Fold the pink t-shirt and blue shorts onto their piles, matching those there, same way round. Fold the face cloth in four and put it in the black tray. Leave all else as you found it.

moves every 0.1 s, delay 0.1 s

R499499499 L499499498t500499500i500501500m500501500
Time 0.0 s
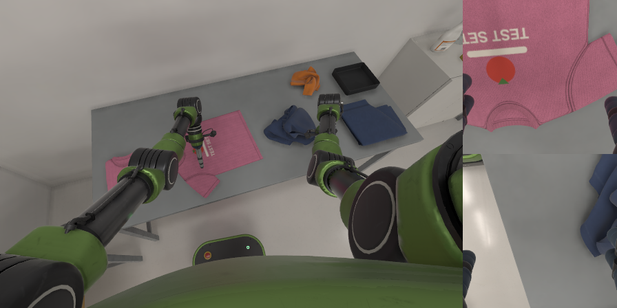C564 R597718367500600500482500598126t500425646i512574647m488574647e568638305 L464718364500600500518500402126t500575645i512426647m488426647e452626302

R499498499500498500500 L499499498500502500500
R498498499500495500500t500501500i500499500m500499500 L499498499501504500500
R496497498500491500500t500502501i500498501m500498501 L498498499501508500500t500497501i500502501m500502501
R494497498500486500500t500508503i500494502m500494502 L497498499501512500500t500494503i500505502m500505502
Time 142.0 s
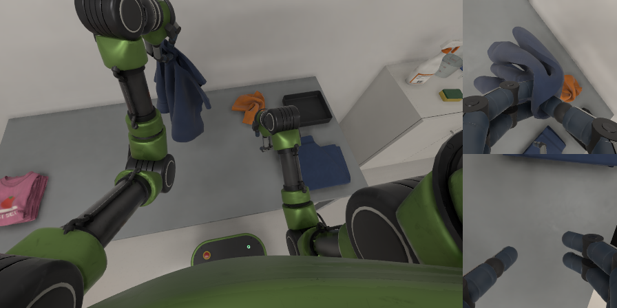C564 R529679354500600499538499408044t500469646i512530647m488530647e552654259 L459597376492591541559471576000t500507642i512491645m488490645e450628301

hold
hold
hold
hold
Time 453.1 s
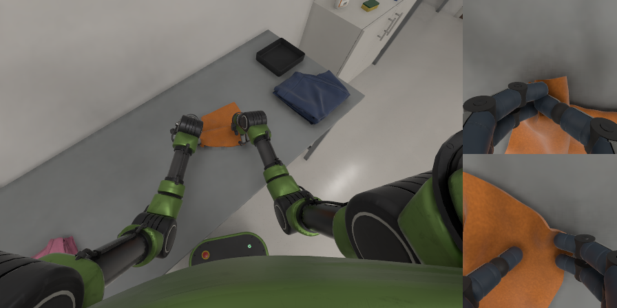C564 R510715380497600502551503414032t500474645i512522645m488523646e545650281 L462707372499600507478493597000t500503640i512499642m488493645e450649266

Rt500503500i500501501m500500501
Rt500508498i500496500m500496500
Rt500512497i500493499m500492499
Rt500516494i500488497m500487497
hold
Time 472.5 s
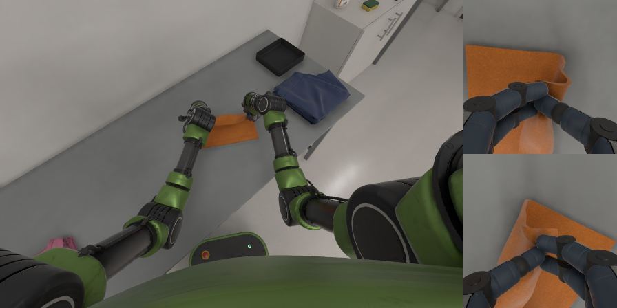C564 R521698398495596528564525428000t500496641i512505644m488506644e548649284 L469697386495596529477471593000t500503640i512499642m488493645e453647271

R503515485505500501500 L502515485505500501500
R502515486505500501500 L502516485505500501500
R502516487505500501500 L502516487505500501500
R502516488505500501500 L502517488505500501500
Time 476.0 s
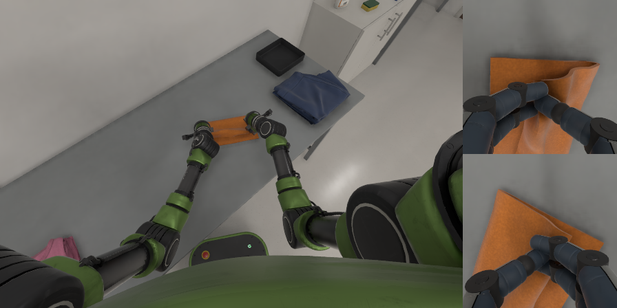C564 R523710390493592539564534431000t500501642i512499645m488498645e550653271 L471709378493592539478460589000t500503640i512499642m488493645e451651259

hold
Rt500493503i500505501m500506501
Ri500506502m500507502
Rt500510495i500491495m500490495
Rt500517490i500483491m500482491
Rt500521486i500479488m500478488
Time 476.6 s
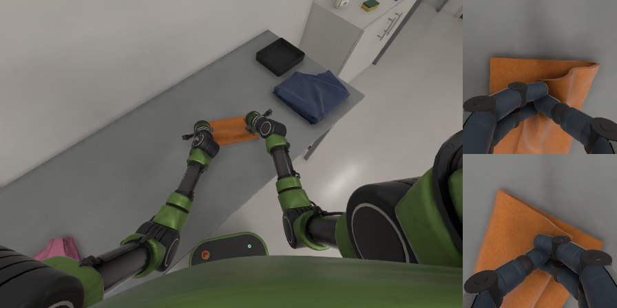C564 R523710390493592539564534431000t500501642i512502646m488501646e550653271 L471709378493592539478460589000t500503640i512499642m488493645e451651259

Rt500521486
Ri500481489
hold
Rt500520487
Rt500493504i500505502m500506502
Rt500493503i500506502
Rt500509495i500491496m500491496
Rt500519487i500481489m500480489
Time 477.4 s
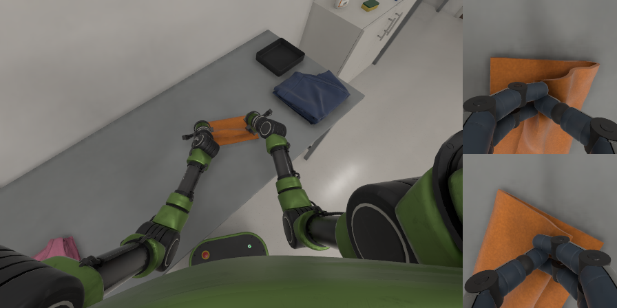C564 R523710390493592539564534431000t500500643i512502647m488502647e550653271 L471709378493592539478460589000t500503640i512499642m488493645e451651259

Rt500522486i500479488m500478488
Rm500480488
Rt500520487
hold
Rt500492504i500505502m500505502
Rt500492503i500506502m500506502
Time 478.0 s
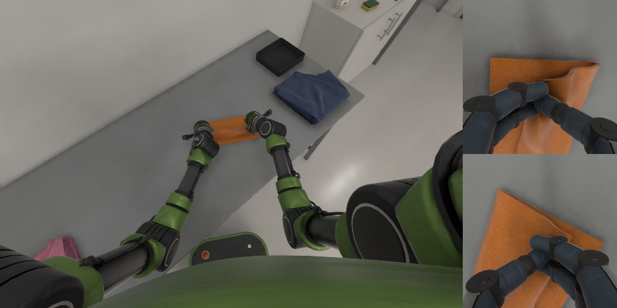C564 R523710390493592539564534431000t500502642i512499645m488499645e550653271 L471709378493592539478460589000t500503640i512499642m488493645e451651259

Rt500510494i500490495m500491495
Rt500520487i500481489m500480489
Rt500521486i500480488m500479488
Ri500481489m500480488
Rt500520487m500481489
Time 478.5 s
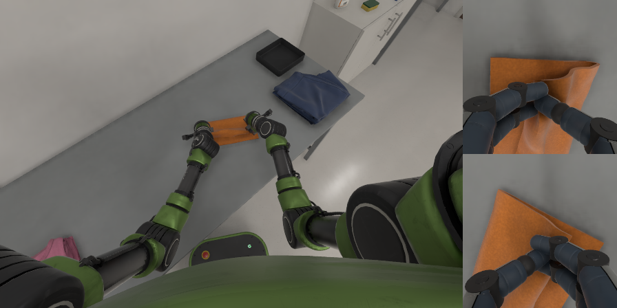C564 R523710390493592539564534431000t500502642i512499645m488498645e550653271 L471709378493592539478460589000t500503640i512499642m488493645e451651259

hold
Rt500495503i500504502m500505501
Rt500493503i500506502m500506502
Rt500492503i500506502m500506502
Rt500519487i500482489m500481489
Rt500521486i500479488m500478488
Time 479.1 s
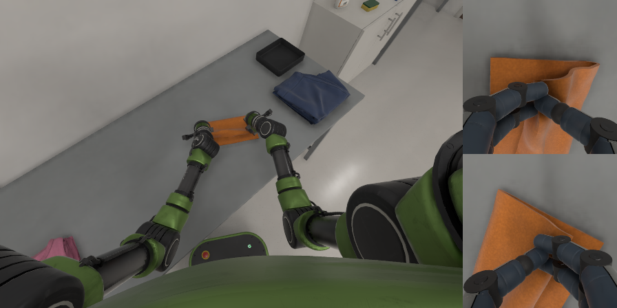C564 R523710390493592539564534431000t500501642i512501646m488501646e550653271 L471709378493592539478460589000t500503640i512499642m488493645e451651259

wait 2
Rt500520488i500482490
hold
Rt500497501i500502500m500502500
Rt500491503i500506502m500507502
Ri500506502
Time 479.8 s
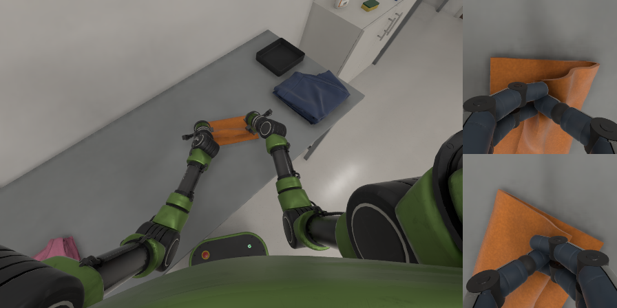C564 R523710390493592539564534431000t500502642i512500645m488499645e550653271 L471709378493592539478460589000t500503640i512499642m488493645e451651259

Rt500512493i500487494m500486493
Rt500521486i500479488m500478488
Ri500480489
Rt500519488
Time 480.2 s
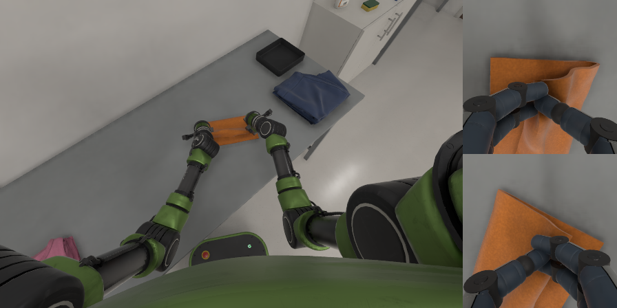C564 R523710390493592539564534431000t500502641i512499645m488499645e550653271 L471709378493592539478460589000t500503640i512499642m488493645e451651259

Rt500520488
hold
Rt500499501i500501500m500502500
Rt500492503i500506502m500507502
Rt500492503i500506502
Rt500514491i500486492m500485492
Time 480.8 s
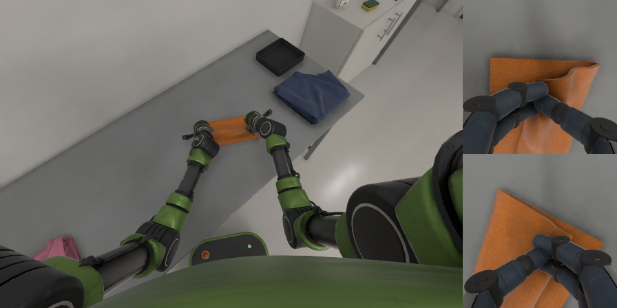C564 R523710390493592539564534431000t500500642i512502646m488502646e550653271 L471709378493592539478460589000t500503640i512499642m488493645e451651259

Rt500521486i500479488m500478488
hold
Rt500519488i500482490
Ri500482490
hold
Rt500499501i500501500m500501500
Rt500495502i500504501m500504501
Rt500494502i500504501m500505501
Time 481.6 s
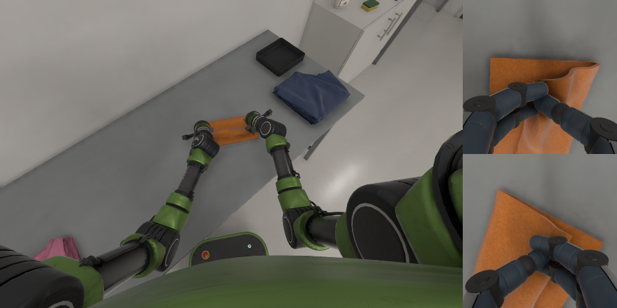C564 R523710390493592539564534431000t500502642i512499645m488499645e550653271 L471709378493592539478460589000t500503640i512499642m488493645e451651259

Rt500514492i500486493m500485493
Rt500520487i500480489m500479489
hold
hold
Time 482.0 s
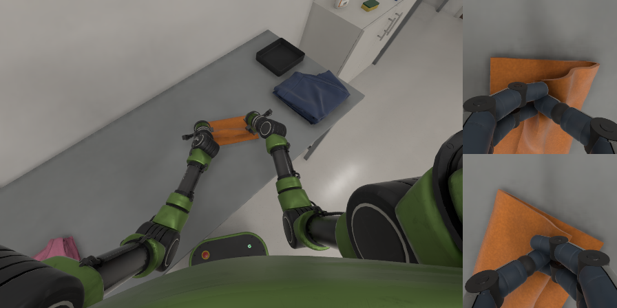C564 R523710390493592539564534431000t500502641i512498645m488498645e550653271 L471709378493592539478460589000t500503640i512499642m488493645e451651259

Rt500519488i500482490m500482489
hold
Rt500498501i500502500m500502500
Rt500493503i500506502m500506502
hold
Rt500514491i500485492m500484492
Rt500520486i500480488m500479488
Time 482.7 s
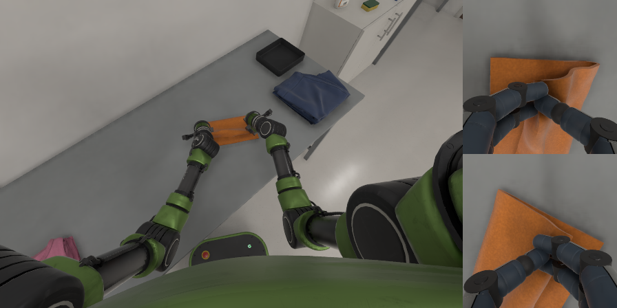C564 R523710390493592539564534431000t500501642i512502646m488502646e550653271 L471709378493592539478460589000t500503640i512499642m488493645e451651259

Rt500519487
Rt500519488i500482490
Rm500482489
Rm500482490
Rt500500501i500500499m500500499
Rt500496502i500503501m500503501
Rt500494502i500504501m500505501
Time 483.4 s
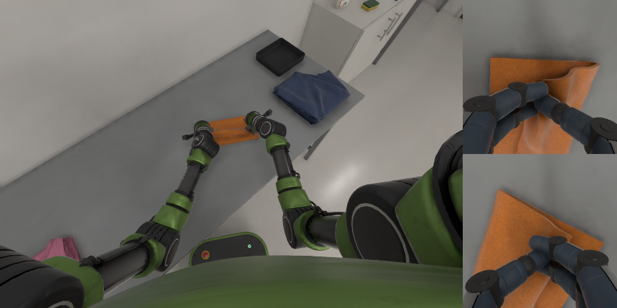C564 R523710390493592539564534431000t500502642i512499645m488499645e550653271 L471709378493592539478460589000t500503640i512499642m488493645e451651259

Rt500508495i500490495m500489495
Rt500517489i500482490m500481490
Rt500520487i500481489m500480489
Rt500519488i500482490
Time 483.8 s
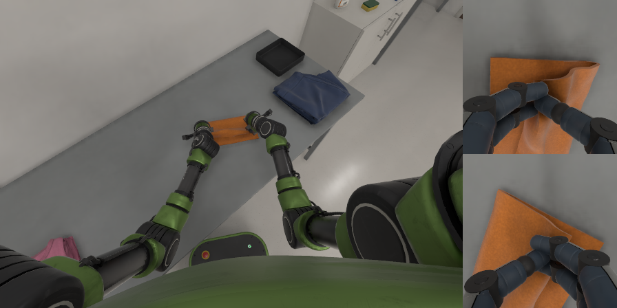C564 R523710390493592539564534431000t500502641i512499644m488498645e550653271 L471709378493592539478460589000t500503640i512499642m488493645e451651259

Rt500519488m500482490
hold
Rt500498501i500501500m500502500
Rt500493503i500505502m500506502
Ri500505502
Rt500509495i500490495m500489495
Rt500518489i500482490m500481490
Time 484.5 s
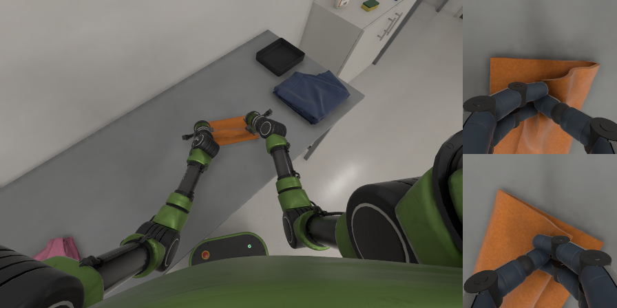C564 R523710390493592539564534431000t500501642i512501646m488501646e550653271 L471709378493592539478460589000t500503640i512499642m488493645e451651259

Rt500520487i500480489m500480489
Rm500481489
Rt500519488
hold
Rt500494503i500504501m500505501
Rt500491503i500507502m500507502
Rt500492503i500506502m500506502
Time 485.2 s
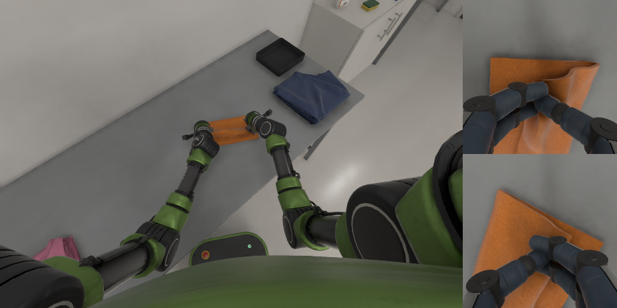C564 R523710390493592539564534431000t500502642i512499645m488499645e550653271 L471709378493592539478460589000t500503640i512499642m488493645e451651259

Rt500513492i500486493m500485493
Rt500520487i500480489m500479489
Rm500480489
hold
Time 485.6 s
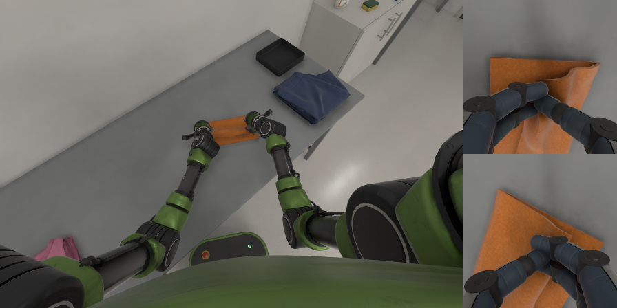C564 R523710390493592539564534431000t500502641i512499645m488499645e550653271 L471709378493592539478460589000t500503640i512499642m488493645e451651259

Rt500519488i500483490m500482490
hold
Rt500497502i500502501m500503501
Rt500492504i500506503m500507502
Rt500492503i500507502m500507502
Rt500511494i500489494m500487494
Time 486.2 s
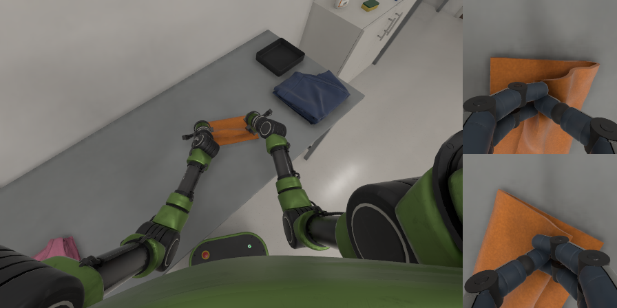C564 R523710390493592539564534431000t500501642i512501646m488501646e550653271 L471709378493592539478460589000t500503640i512499642m488493645e451651259

Rt500520486i500480488m500479488
hold
Rt500519488
Ri500483490m500482489
hold
Rt500494503i500504501m500504501
Rt500492503i500506502m500506502
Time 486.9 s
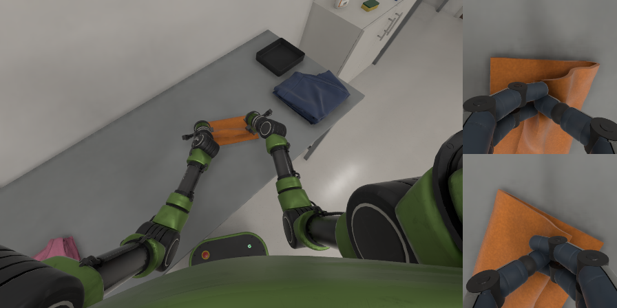C564 R523710390493592539564534431000t500503641i512499644m488498645e550653271 L471709378493592539478460589000t500503640i512499642m488493645e451651259

hold
Rt500513492i500486493m500485493
Rt500520487i500480489m500479488
hold
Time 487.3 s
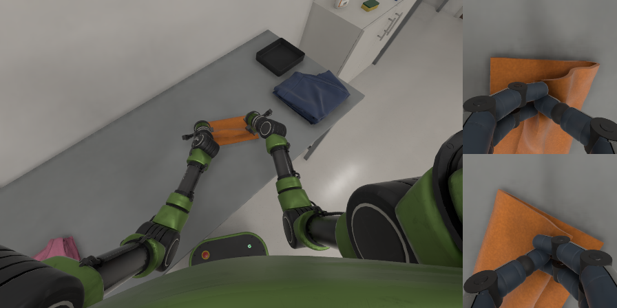C564 R523710390493592539564534431000t500502641i512501645m488501646e550653271 L471709378493592539478460589000t500503640i512499642m488493645e451651259

hold
Rt500519488i500483490
hold
Rt500498501i500501500m500502500
Rt500493503i500505502m500505502
Rt500493503m500505502
Rt500509495i500490495m500489495
Rt500518488i500482490m500481489
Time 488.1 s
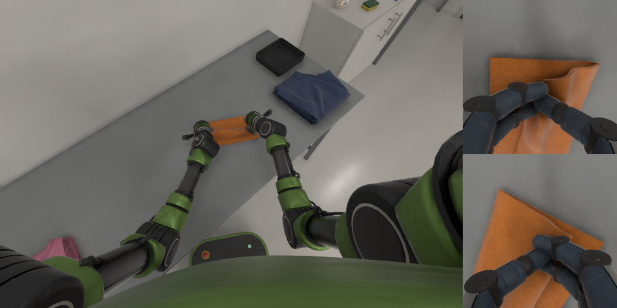C564 R523710390493592539564534431000t500502641i512501646m488501646e550653271 L471709378493592539478460589000t500503640i512499642m488493645e451651259

Rt500519487i500481489m500480488
Rm500481489
Rt500519489i500482490
Rt500519488i500483490
Rt500498501i500502500m500502500
Rt500491504i500507503m500507503
Rt500492503i500505502m500506502
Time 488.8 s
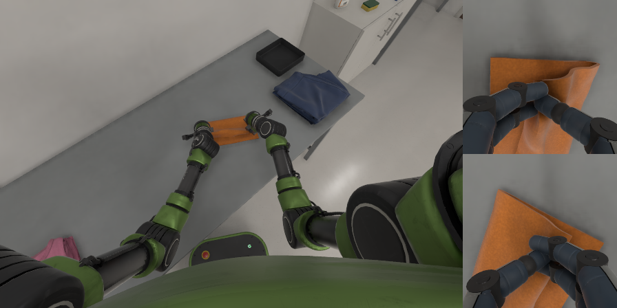C564 R523710390493592539564534431000t500502641i512499645m488499645e550653271 L471709378493592539478460589000t500503640i512499642m488493645e451651259

Rt500510494i500488494m500488494
Rt500519487i500480489m500479489
Rt500519487i500481489m500480489
hold
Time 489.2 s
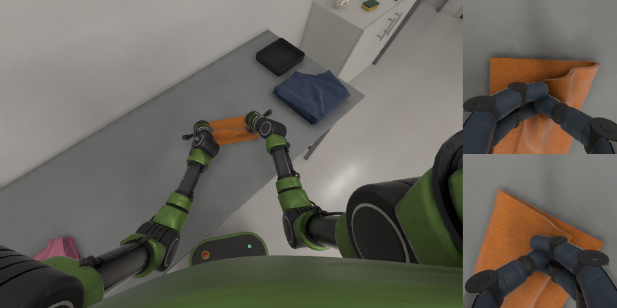C564 R523710390493592539564534431000t500502641i512498645m488498645e550653271 L471709378493592539478460589000t500503640i512499642m488493645e451651259

Rt500519488i500483490m500482489
hold
Rt500496502i500503501m500503501
Rt500492503i500506502m500506502
Ri500506502m500506502
Rt500507497i500493496m500492496
Rt500516491i500484492m500483491
Rt500520487i500481489m500480488
Rm500481489
Rt500519488i500482490
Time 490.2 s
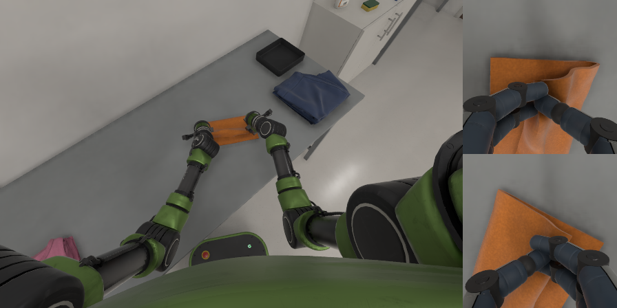C564 R523710390493592539564534431000t500503641i512498645m488498645e550653271 L471709378493592539478460589000t500503640i512499642m488493645e451651259

hold
Rt500495502i500503501m500504501
Rt500491504i500507502m500507502
Rt500492503i500506502m500506502
Rt500508496i500491496m500490496
Rt500517489i500482490m500481490
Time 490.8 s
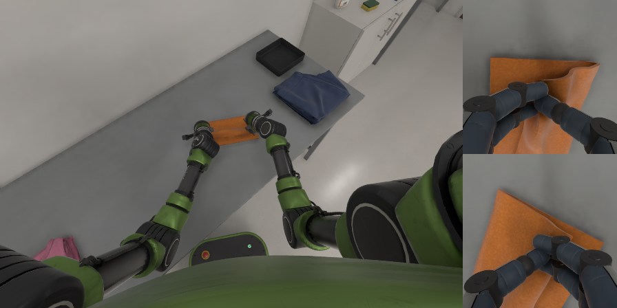C564 R523710390493592539564534431000t500501642i512502646m488501646e550653271 L471709378493592539478460589000t500503640i512499642m488493645e451651259

Rt500519487i500480489m500480489
Rm500481489
Rt500519488
hold
Rt500495503i500504501m500504501
Rt500491504i500507502m500507502
Ri500507502m500507502
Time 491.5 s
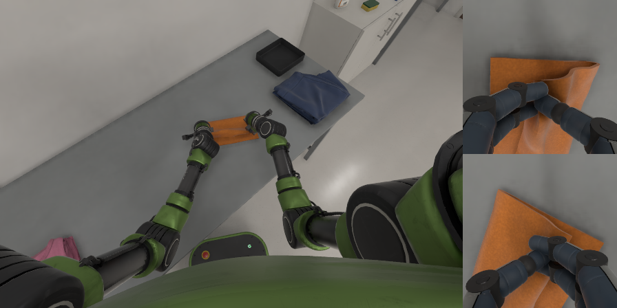C564 R523710390493592539564534431000t500502642i512499645m488498645e550653271 L471709378493592539478460589000t500503640i512499642m488493645e451651259

Rt500504498i500494497m500493497
Rt500514492i500485493m500484492
Rt500519487i500480489m500479488
hold
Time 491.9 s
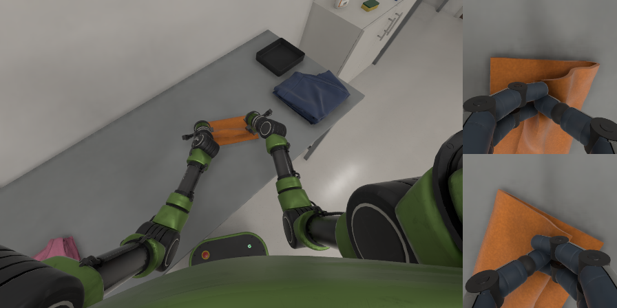C564 R523710390493592539564534431000t500503641i512499645m488499645e550653271 L471709378493592539478460589000t500503640i512499642m488493645e451651259

Rt500519488i500482490
hold
Rt500494503i500504501m500504501
Rt500491504i500507503m500507503
Rt500491503m500507502
Rt500511494i500488494m500487494
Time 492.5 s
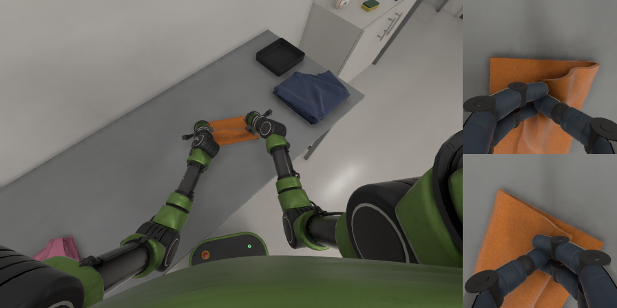C564 R523710390493592539564534431000t500501642i512502646m488501646e550653271 L471709378493592539478460589000t500503640i512499642m488493645e451651259

Rt500520486i500480488m500479488
Rt500519487
hold
Rt500519488i500483490
hold
Rt500498501i500502500m500502500
Rt500492503i500506502m500506502
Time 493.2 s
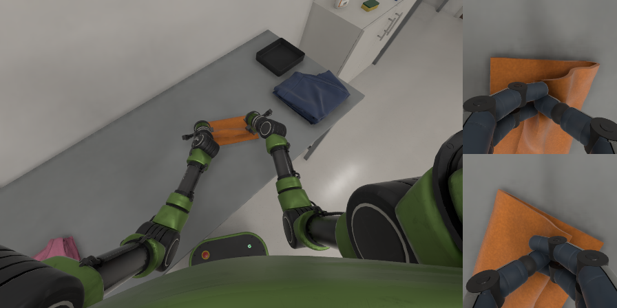C564 R523710390493592539564534431000t500503641i512498644m488498645e550653271 L471709378493592539478460589000t500503640i512499642m488493645e451651259

Ri500505502
Rt500508496i500491496m500490496
Rt500517490i500483491m500482491
Rt500519487i500481489m500480488
Rt500519488m500481489
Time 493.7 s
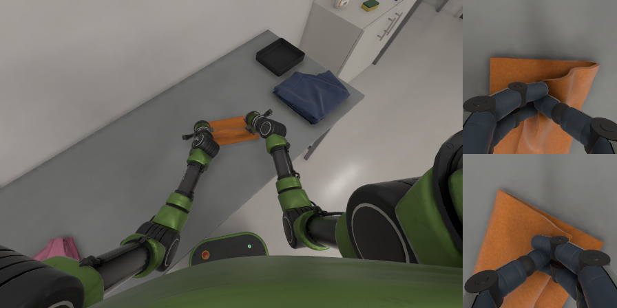C564 R523710390493592539564534431000t500502641i512499645m488499645e550653271 L471709378493592539478460589000t500503640i512499642m488493645e451651259

Ri500483490
Ri500483490
Rt500494503i500504501m500505501
Rt500491503i500506502m500507502
Rt500493503
Rt500509495i500490495m500489495
